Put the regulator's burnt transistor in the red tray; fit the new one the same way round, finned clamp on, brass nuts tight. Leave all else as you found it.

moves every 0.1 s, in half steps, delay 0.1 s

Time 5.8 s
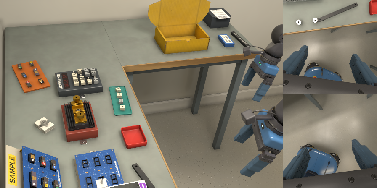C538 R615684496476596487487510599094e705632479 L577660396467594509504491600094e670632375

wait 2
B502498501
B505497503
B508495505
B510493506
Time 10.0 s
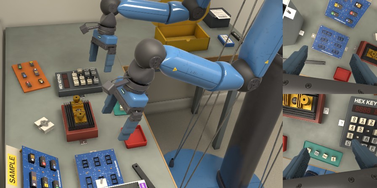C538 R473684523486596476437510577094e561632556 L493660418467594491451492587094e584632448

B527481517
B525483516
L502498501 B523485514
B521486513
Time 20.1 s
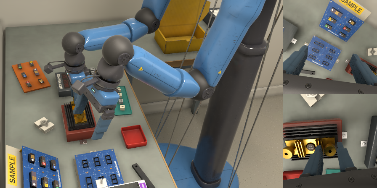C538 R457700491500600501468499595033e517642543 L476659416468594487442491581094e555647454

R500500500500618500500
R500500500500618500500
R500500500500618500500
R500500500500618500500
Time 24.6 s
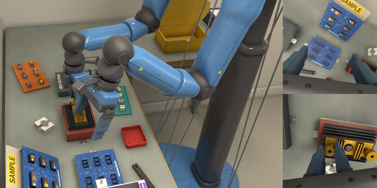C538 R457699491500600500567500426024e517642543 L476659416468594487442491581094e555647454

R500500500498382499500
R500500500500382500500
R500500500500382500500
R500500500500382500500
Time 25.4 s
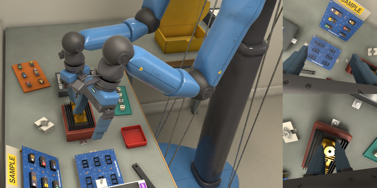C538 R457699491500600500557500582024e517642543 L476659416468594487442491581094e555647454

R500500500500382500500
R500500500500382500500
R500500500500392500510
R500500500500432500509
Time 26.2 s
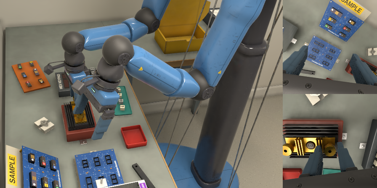C538 R457699491500600500454500589033e517642543 L476659416468594487442491581094e555647454

R500500500500508500500
R500500500500550500500
R502500501500594500500
R502498501500614500500
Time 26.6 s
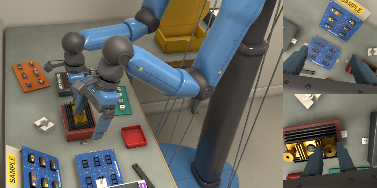C538 R457700491500600500478500598033e517642543 L476659416468594487442491581094e555647454

R500498500500618500500
R500500500500618500500
R500500500500618500500
R500500500500616500500
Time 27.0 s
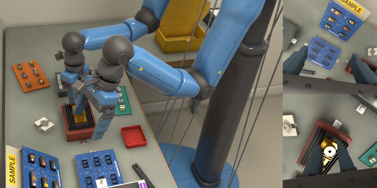C538 R457700491500600500562500578033e517642543 L476659416468594487442491581094e555647454

R500500500500618500500
R500500500500618500500
R500498500500618500500
R500498500500618500500
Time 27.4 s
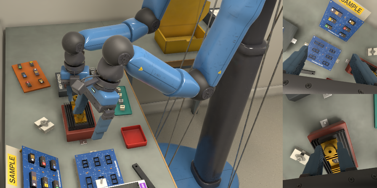C538 R457700491500600500600500500033e517642543 L476659416468594487442491581094e555647454

R500500500500618500500
R502500501500616500500
R500500500500616500500
R500500500498618499500
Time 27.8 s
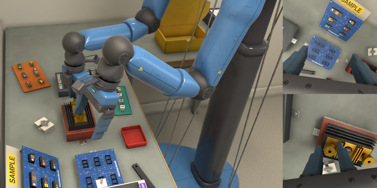C538 R457699491500600500563500422033e518642543 L476659416468594487442491581094e555647454

R500498500498618499500
R500498500500618500500
R500500500500618500500
R502500501500618500500
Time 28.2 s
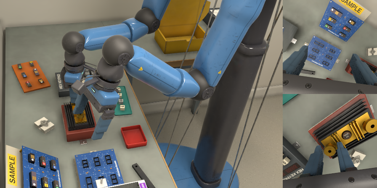C538 R457699491500600500478500403033e517642543 L476659416468594487442491581094e555647454

R502500501500618500500
R500500500500618500500
R500500500500618500500
R500498500500618500500
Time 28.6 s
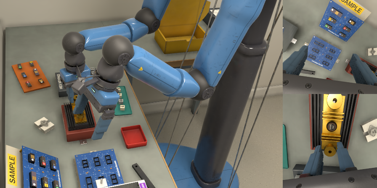C538 R457700491500600500410500457033e517642543 L476659416468594487442491581094e555647454

R500498500500616500500
R500500500500616500500
R500500500500610500479
R500500500500568500500
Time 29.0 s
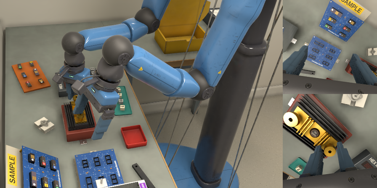C538 R457700491500600501409500542033e517642543 L476659416468594487442491581094e555647454

R502500501500524500500
hold
hold
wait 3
R500498500500450500500
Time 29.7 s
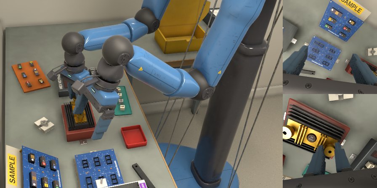C538 R457700491500600500420500560024e517642543 L476659416468594487442491581094e555647454

R500498500500400500500
R500498500500384500500
R500498500500382500500
R500498500500382500500
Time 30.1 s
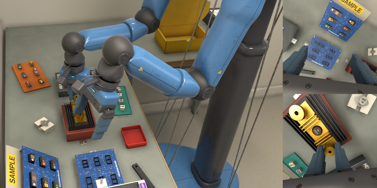C538 R457700491500600500400500505024e517642543 L476659416468594487442491581094e555647454

R500498500500382500500
R500498500500382500500
R500498500500382500500
R500498500500382500500
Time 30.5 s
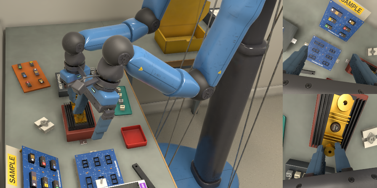C538 R457700491500600500434500425024e517642543 L476659416468594487442491581094e555647454

R500498500500384500500
R500498500500384500500
R500498500500382500500
R500498500500382500500
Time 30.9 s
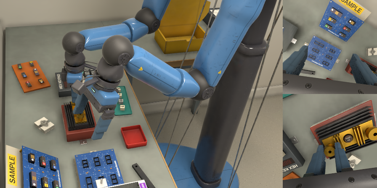C538 R457699491500600500517500402024e518642543 L476659416468594487442491581094e555647454

R500498500500382500500
R500498500500382500500
R500498500500382500500
R500498500500382500500
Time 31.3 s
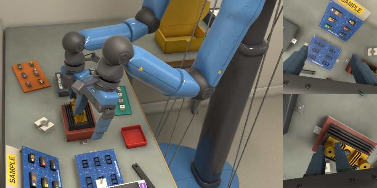C538 R457699491500600500588500452024e518642543 L476659416468594487442491581094e555647454

R500498500500382500500
R500498500500382500500
R500498500500382500500
R500498500500382500500
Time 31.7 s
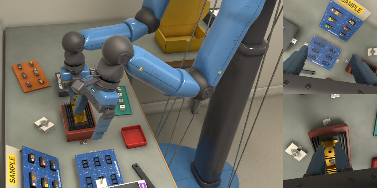C538 R457699491500600500592500539024e517642543 L476659416468594487442491581094e555647454

R500498500500382500500
R500498500500382500500
R500498500500382500500
R502498501500382500500
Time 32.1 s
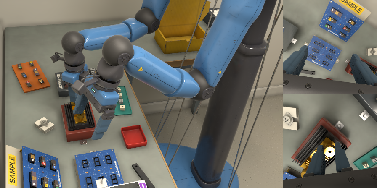C538 R457699491500600500527500596024e517642543 L476659416468594487442491581094e555647454

R502498501500390500510
R502498501500432500509
R502498501500476500500
hold
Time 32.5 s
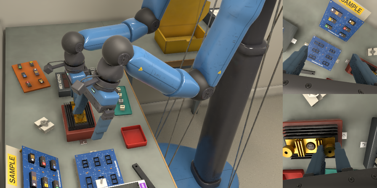C538 R457699491500600500455500589031e517642543 L476660416468594487442491581094e555647454

R500500500500508500500
R500500500500552500500
R500500500500596500500
R500500500500614500500
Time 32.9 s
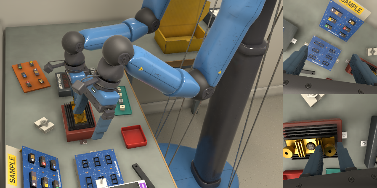C538 R457699491500600500469500595033e517642543 L476659416468594487442491581094e555647454

R500500500500616500500
R500500500500618500500
R500500500500618500500
R500498500500618500500
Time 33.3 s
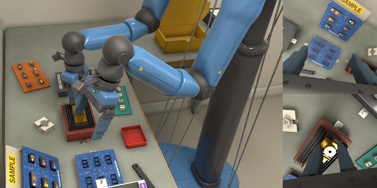C538 R457699491500600500553500585033e517642543 L476659416468594487442491581094e555647454

R502498501500618500500
R502500501500618500500
R500500500500616500500
R500500500500618500500
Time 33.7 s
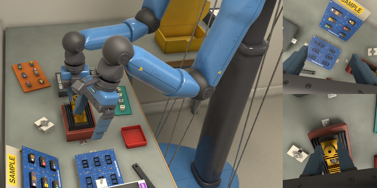C538 R457699491500600500599500511033e518642543 L476659416468594487442491581094e555647454

R500498500500618500500
R500500500498618499500
R500500500498618499500
R500500500500618500500
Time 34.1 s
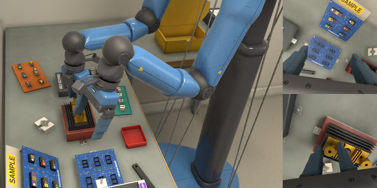C538 R457699491500600500571500429033e518642543 L476659416468594487442491581094e555647454

R500498500500616500500
R500498500500616500500
R500500500500618500500
R500500500500618500500
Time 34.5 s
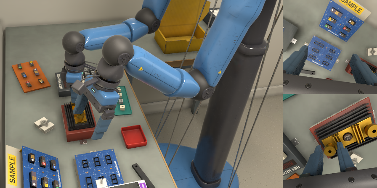C538 R457699491499600500489500401033e518642543 L476659416468594487442491581094e555647454

R500500500500618500500
R500498500500618500500
R502498501500618500500
R502500501500618500500
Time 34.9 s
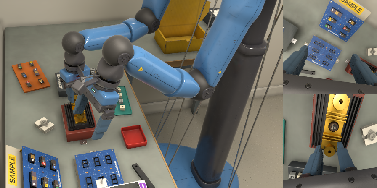C538 R457699491500600501415500447033e517642543 L476659416468594487442491581094e555647454

R502500501500618500500
R500500500500616500500
R500500500500608500479
R500500500500568500500
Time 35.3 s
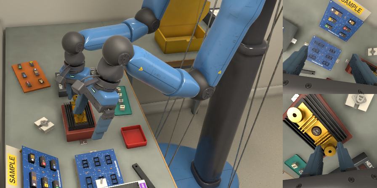C538 R457699491500600501406500533033e517642543 L476659416468594487442491581094e555647454

R500498500500524500500
hold
hold
hold
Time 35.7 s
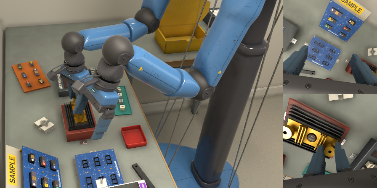C538 R457699491500600501420500560024e517642543 L476659416468594487442491581094e555647454

hold
hold
hold
R502496501
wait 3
R502496501499450502500
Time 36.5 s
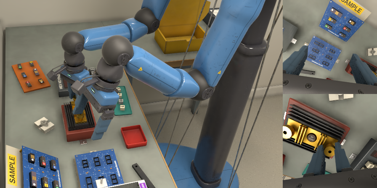C538 R457699491500600501420500560024e517642543 L476660416468594487442491581094e555647454

R502496501500400500500
R502496501500384500500
R502496501500382500500
R500496500500382500500
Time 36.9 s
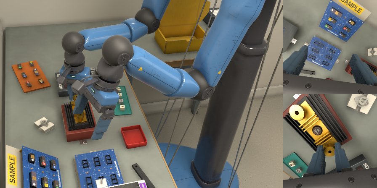C538 R457699491500600500400500505024e518642543 L476660416468594487442491581094e555647454

R500496500500382500500
R500496500500382500500
R502496501500382500500
R502496501500382500500
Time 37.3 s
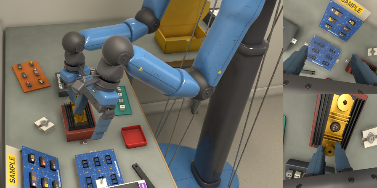C538 R457699491500600500434500425024e517642543 L476659416468594487442491581094e555647454

R502496501500382500500
R502496501500382500500
R500496500500382500500
R500496500500384500500
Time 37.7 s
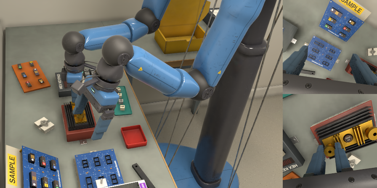C538 R457699491500600500518500402024e518642543 L476660416468594487442491581094e555647454

R500496500500384500500
R502496501500382500500
R502496501500380500500
R502496501500382500500
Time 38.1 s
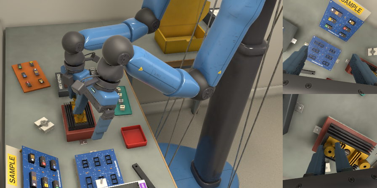C538 R457699491500600500588500452024e517642543 L476660416468594487442491581094e555647454

R502496501500382500500
R502496501500382500500
R502496501500382500500
R502496501500382500500
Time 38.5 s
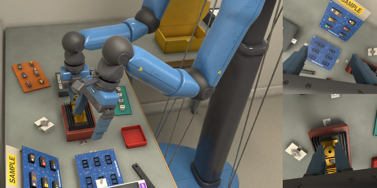C538 R457699491500600500592500539024e517642543 L476660416468594487442491581094e555647454

R502496501500382500500
R502496501500382500500
R502496501500382500500
R502496501500384500500
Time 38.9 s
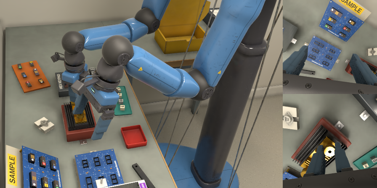C538 R457699491500600500526500596024e517642543 L476660416468594487442491581094e555647454

R502496501500390500510
R502496501500432500509
R502496501500476500500
hold
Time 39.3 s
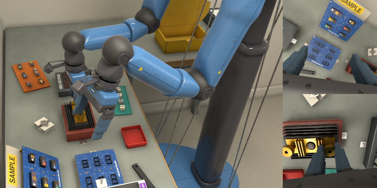C538 R457699491500600500455500589024e517642543 L476660416468594487442491581094e555647454

hold
hold
R500500500500510500500
R500500500500550500500
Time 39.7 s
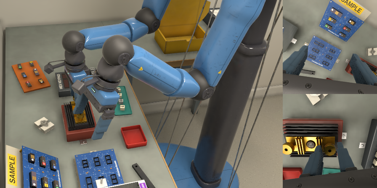C538 R457699491500600500453500588033e517642543 L476659417468594487442491581094e555647454

R500500500500594500500
R500500500500614500500
R500500500500616500500
R500500500500618500500
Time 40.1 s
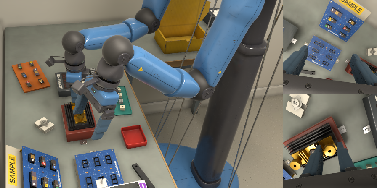C538 R457699491500600500511500599033e517642543 L476660416468594487442491581094e555647454

R500500500500618500500
R500498500500618500500
R500498500500618500500
R502500501500618500500
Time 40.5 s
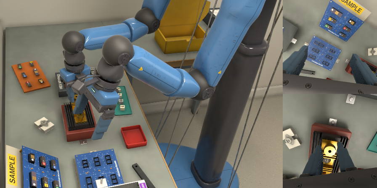C538 R457699491500600500585500553033e517642543 L476659416468594487442491581094e555647454

R502500501500618500500
R500500500498618499500
R500498500498618499500
R500498500500616500500
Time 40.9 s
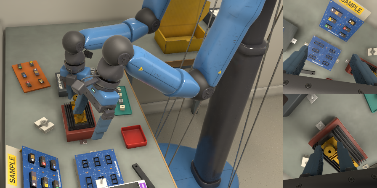C538 R457699491500600500594500467033e518642543 L476659416468594487442491581094e555647454

R500500500500616500500
R500500500500618500500
R500500500500618500500
R500498500500618500500
